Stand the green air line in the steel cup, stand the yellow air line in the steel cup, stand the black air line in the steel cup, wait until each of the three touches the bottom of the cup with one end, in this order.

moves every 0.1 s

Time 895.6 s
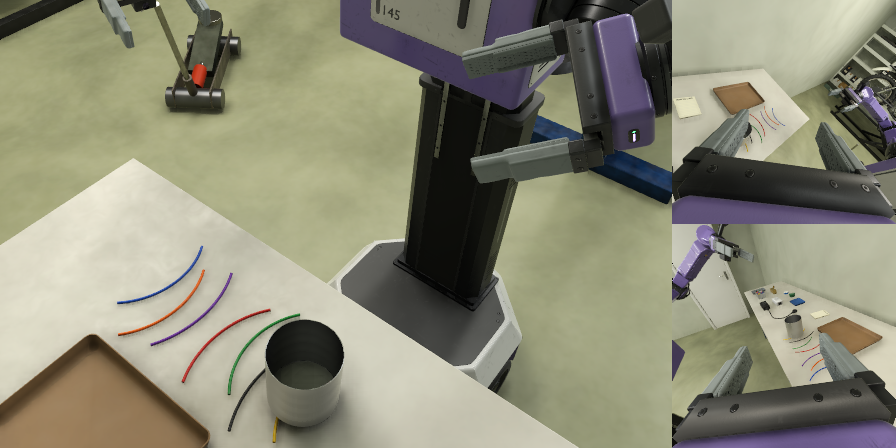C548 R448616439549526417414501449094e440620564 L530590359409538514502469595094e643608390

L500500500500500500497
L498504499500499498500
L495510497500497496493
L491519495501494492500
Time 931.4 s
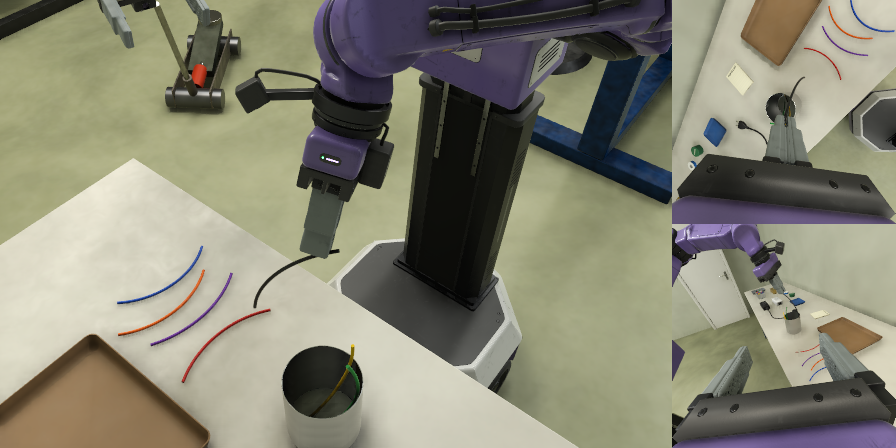C548 R448616439549526417414501449094e440620564 L496627354479593470525535590003e591570382

L509485481491519485500
L509487480491519485500
L509489480491519485500
L508490479491519485500
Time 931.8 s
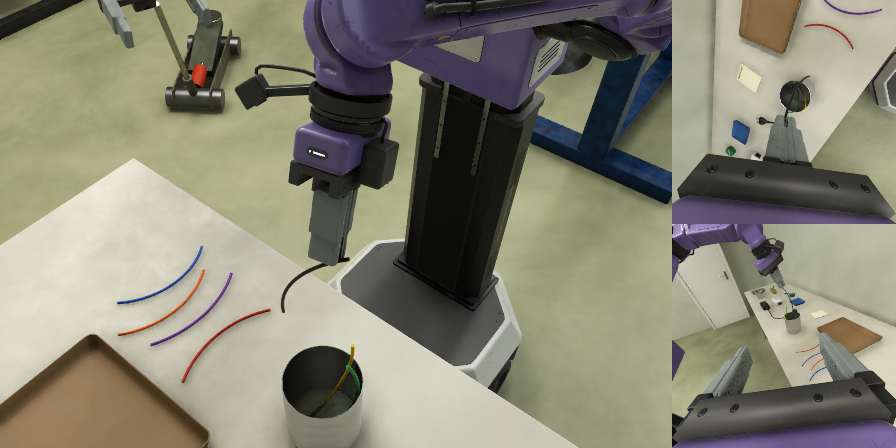C548 R448616439549526417414501449094e440620564 L499623348487593465549537579003e589567384

L508494479491519485500
L508499480491519485500
L508506482492517487500
L506511485493514489500
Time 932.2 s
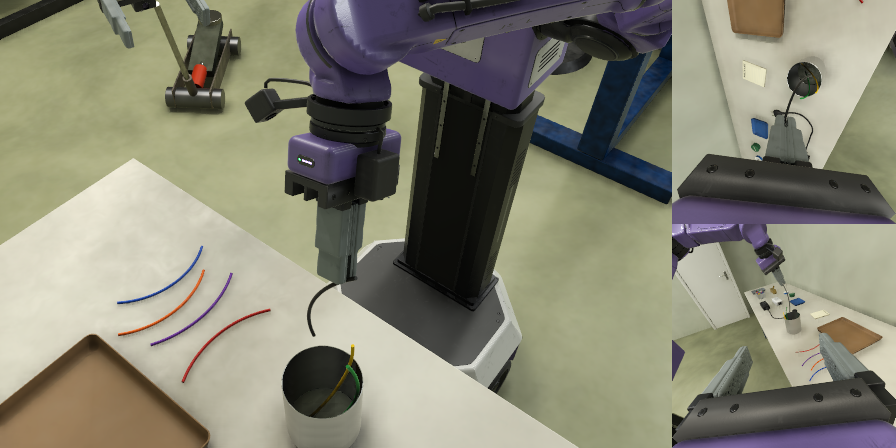C548 R448616439549526417414501449094e440620564 L502622342493590458569535563003e586566386

L505515489495510492500
L503517493497506495500
hold
L500507498499501499500
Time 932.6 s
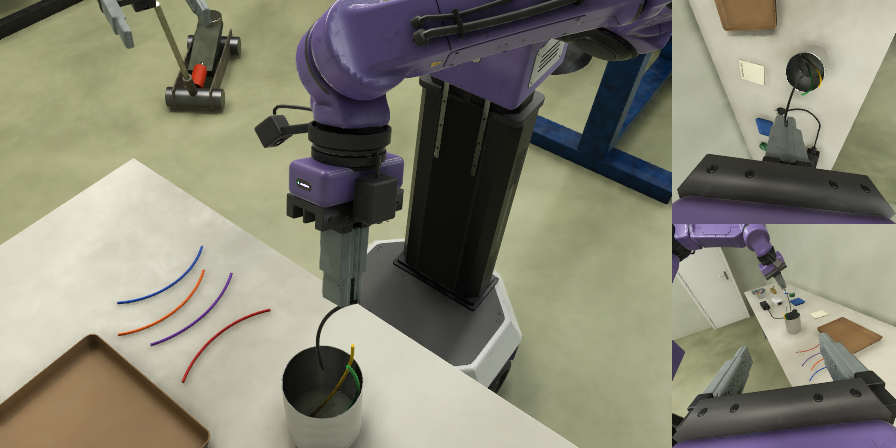C548 R448616438549526417414501449094e440620564 L502627339495589455575533557003e586567385

hold
L500501500
hold
hold
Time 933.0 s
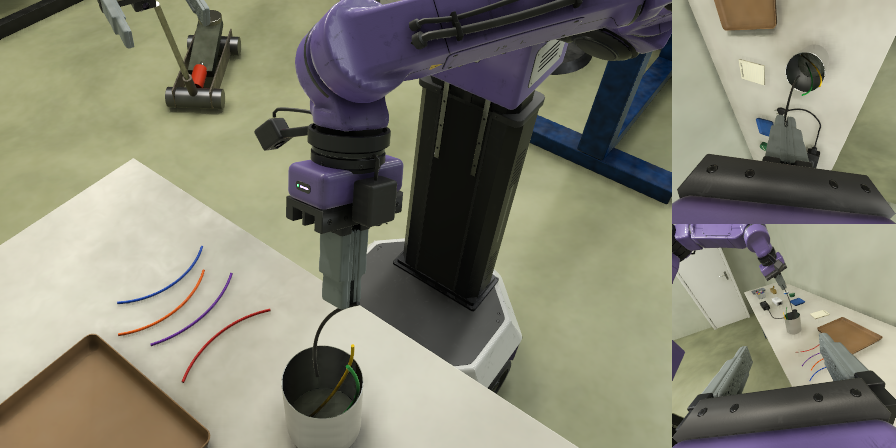C548 R448616439549526417414501449094e440620564 L502627339496589455575533557003e585567385

hold
hold
hold
hold
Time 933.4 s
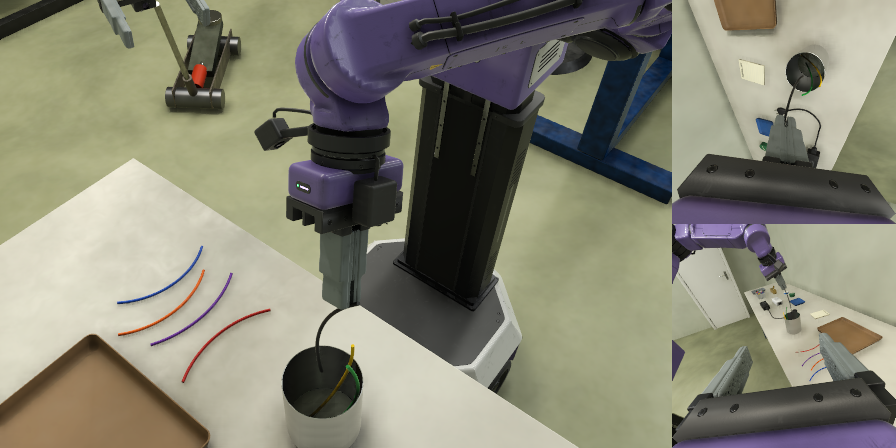C548 R448616439549526417414501449094e440620564 L502627339496589455575533557003e585567385

hold
hold
hold
hold
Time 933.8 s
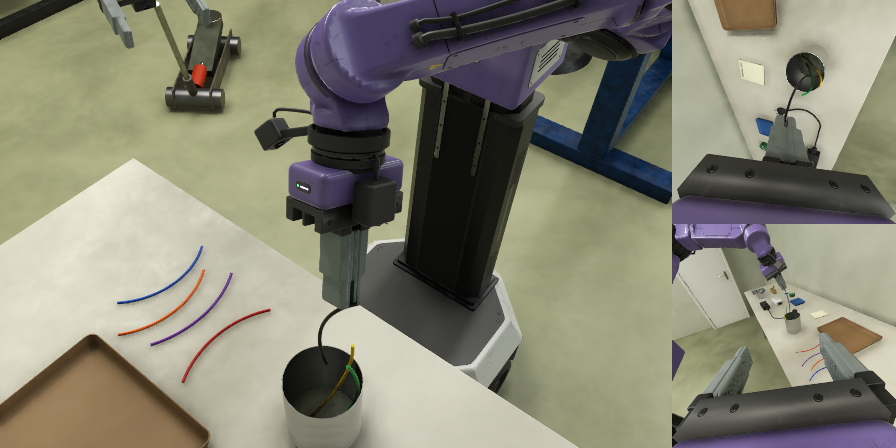C548 R448616439549526417414501449094e440620564 L502627339496589455575533557003e585567385

L497500492
L494502484
L492514479
L492530479
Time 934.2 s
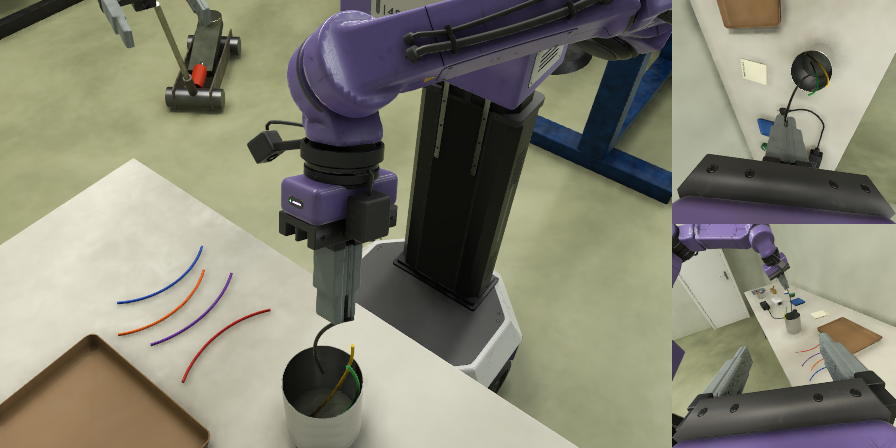C548 R448616439549526417414501449094e440620564 L501629335496589455575532557003e583569384

L494546483
L495555487
L497555491
L498549495
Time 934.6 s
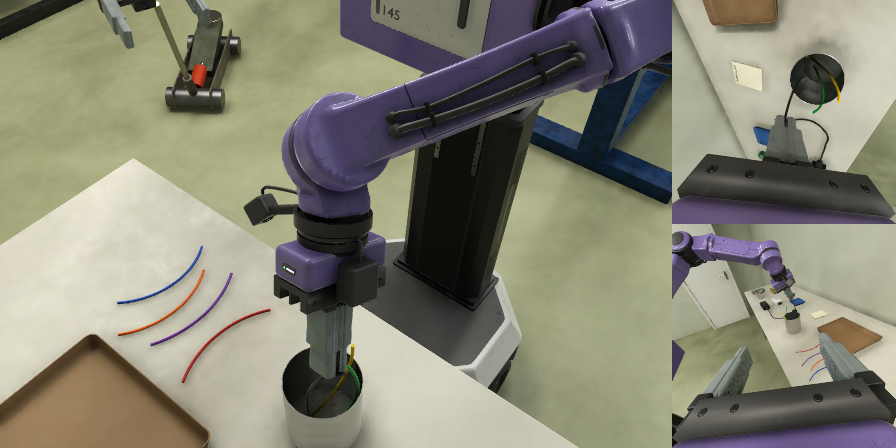C548 R448616438549526417414501449094e440620564 L499646330496589455575532557003e579575380

L499538498
L500528499
L500517500
L501510500500500500519
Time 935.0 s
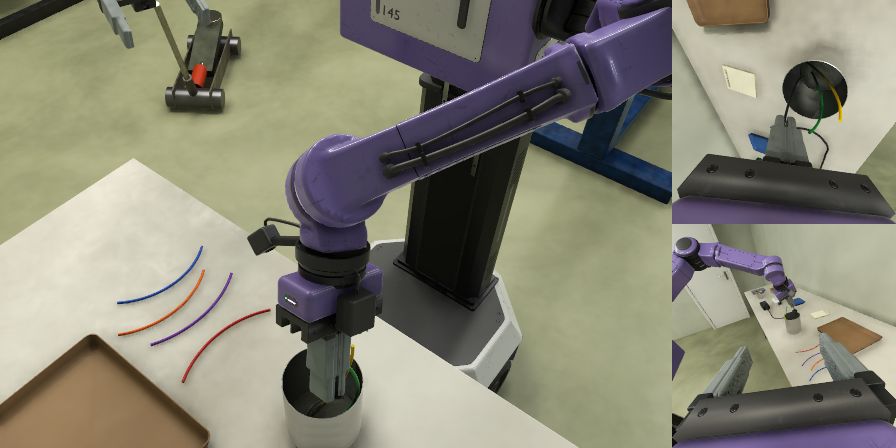C548 R448616439549526417414501449094e440620564 L499655330496589455575533557003e578580378

hold
L500502500
hold
hold
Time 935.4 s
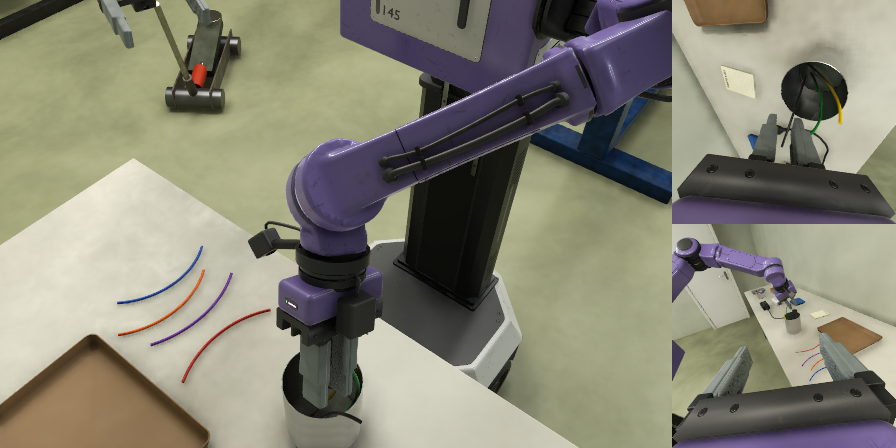C548 R448616439549526417414501449094e440620564 L499655330496589455575533557022e578580378

hold
hold
hold
hold
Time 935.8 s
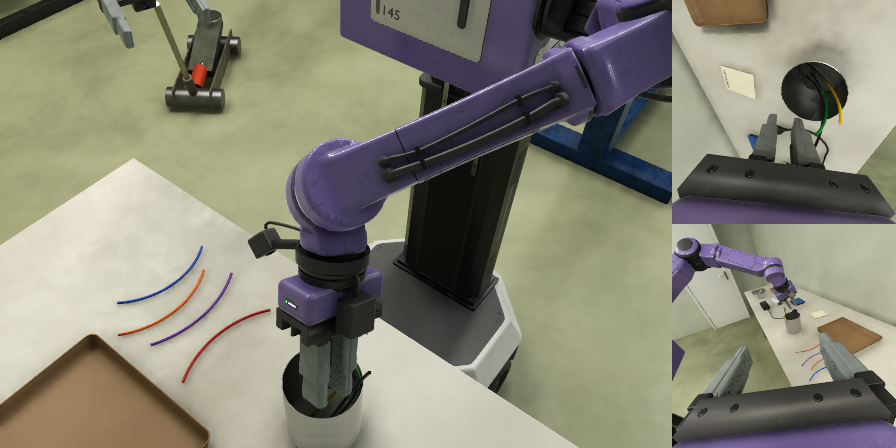C548 R448616439549526417414501449094e440620564 L499655330496589455575533557022e578580378

hold
hold
hold
hold
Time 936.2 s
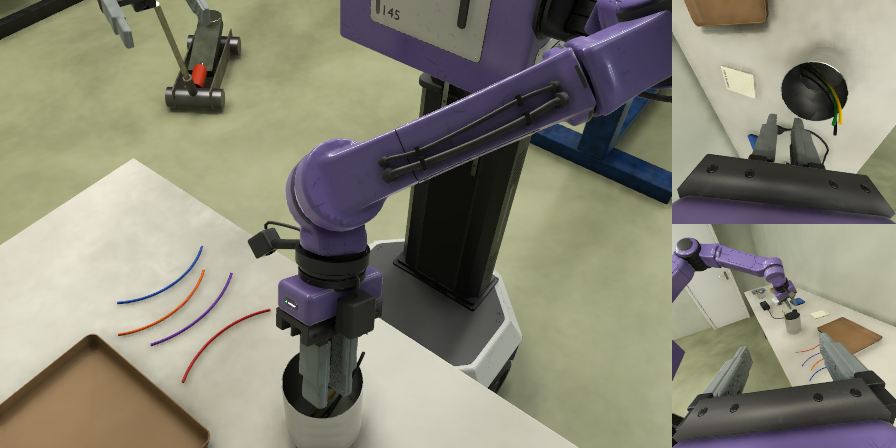C548 R448616439549526417414501449094e440620564 L499655330496589455575533557022e578580378

hold
hold
hold
hold
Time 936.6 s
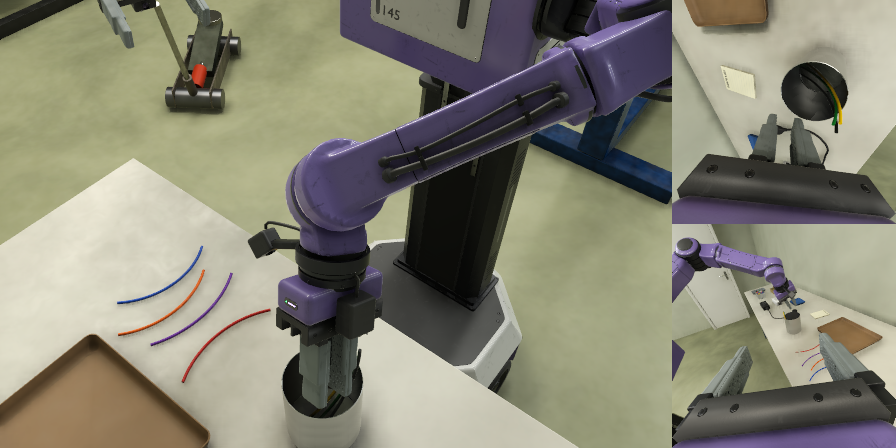C548 R448616439549526417414501449094e440620564 L499655330496589455575533557022e578580378

hold
hold
hold
L501498500
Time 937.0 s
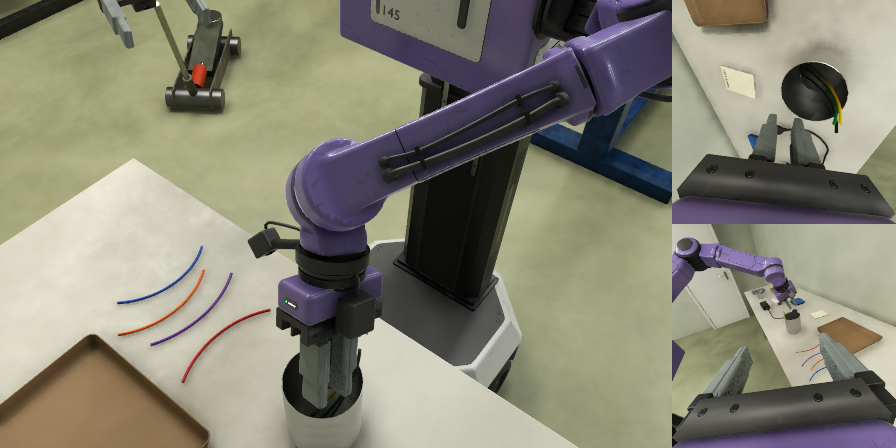C548 R448616439549526417414501449094e440620564 L499655330496589455575533557022e578580378

L501491502
L503481504500500500508
L506468510
L511459516501500500516
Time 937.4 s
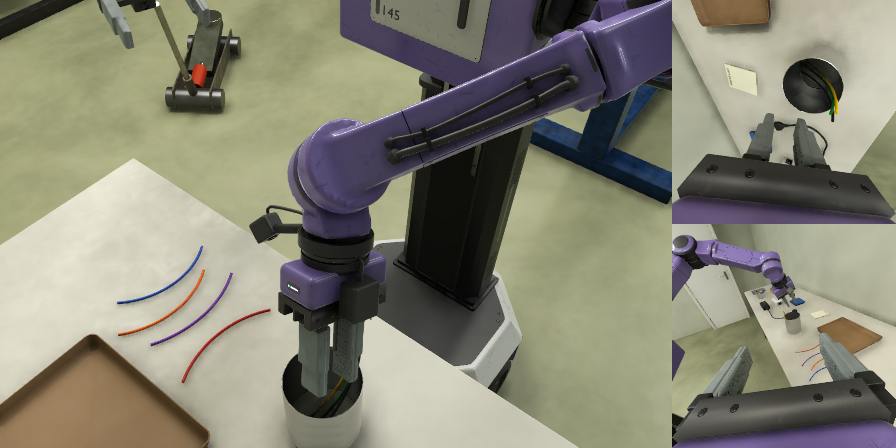C548 R448616438549526417414501449094e440620564 L500649332496589455575533557044e579578379

L518454524502500500500
L526453531503500500522
L533457538
L537463542503500499517
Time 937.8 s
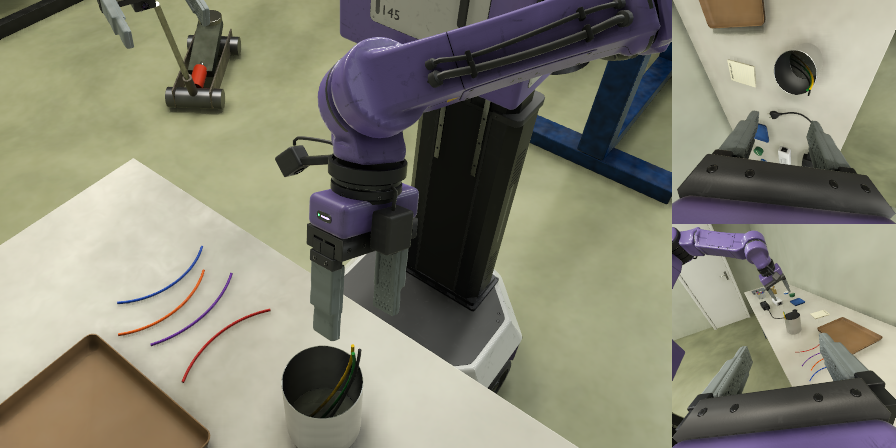C548 R448616439549525417414501449094e440620564 L508635341495590457575532558082e589570382

L536472542
L533481538503500499509
L526489530
L520494523
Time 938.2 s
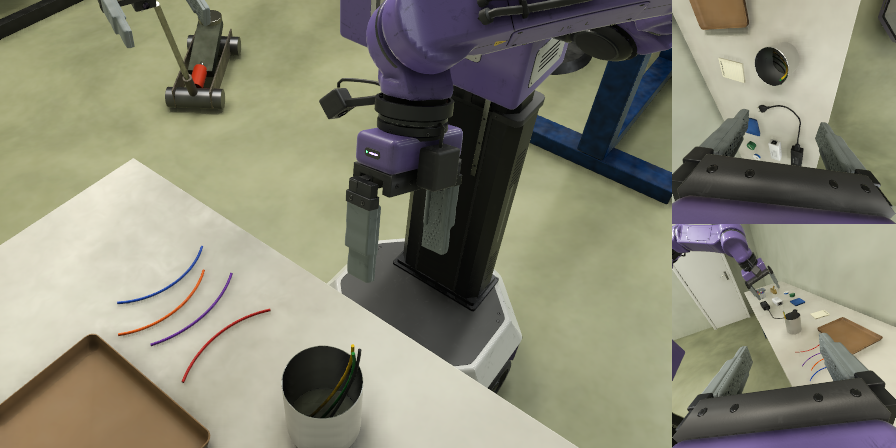C548 R448616439549525417414501449094e440620564 L518628352495591459576531558094e602566386

L513498514
hold
hold
hold
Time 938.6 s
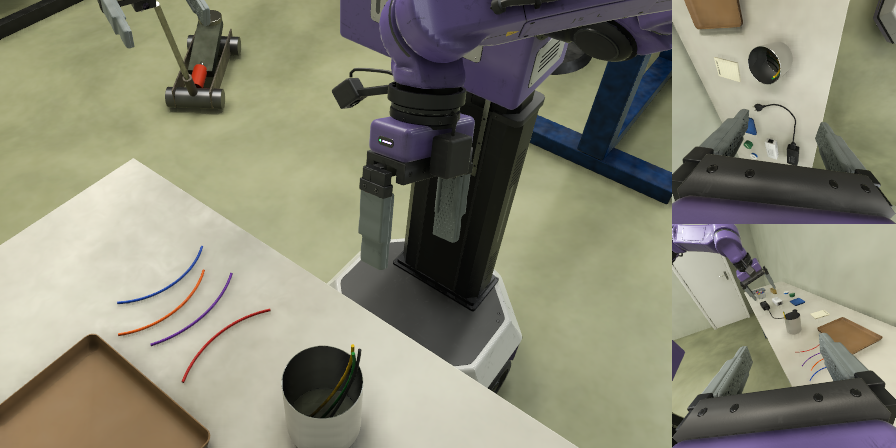C548 R448616439549526417414501449094e440620564 L520628355495591459576530558094e605566387

hold
hold
hold
hold
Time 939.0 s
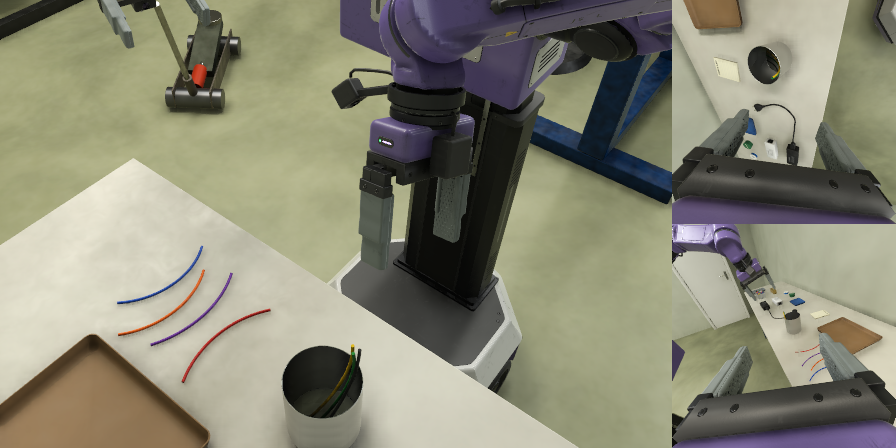C548 R448616439549526417414501449094e440620564 L520628355496591459576530558094e605566387

hold
hold
hold
hold
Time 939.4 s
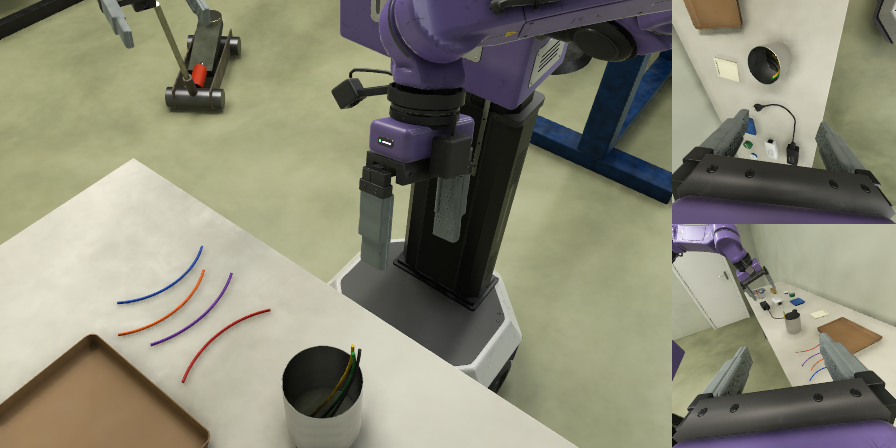C548 R448616439549526417414501449094e440620564 L520628355496591459576530558094e605566387

hold
hold
hold
hold
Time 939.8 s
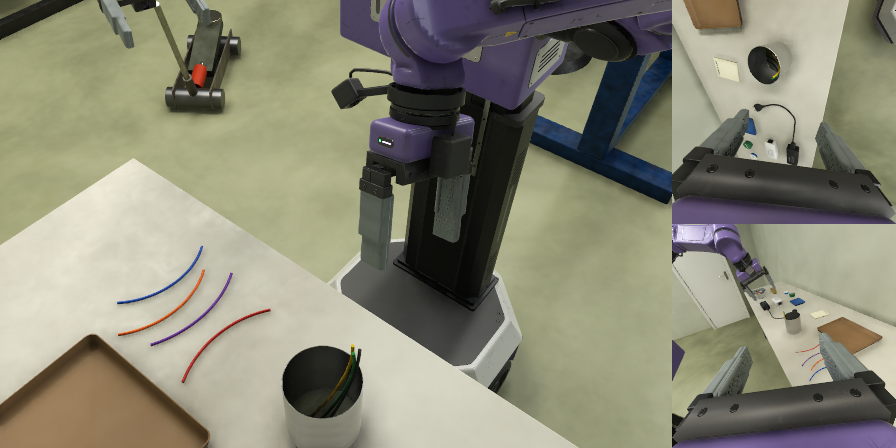C548 R448616439549526417414501449094e440620564 L520628355496591459576530558094e605566387

done
